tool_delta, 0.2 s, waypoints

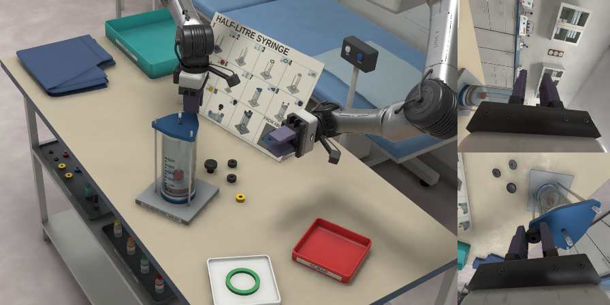R -29 929 1452, 0 100 0, -20 0 -98, 24. L 169 933 1305, -77 0 -64, 0 -100 0, 26. Base. Camera 1191, 4 59 80, 100 -6 0

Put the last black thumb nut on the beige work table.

R489494478500500508488 L500500500 B500500500
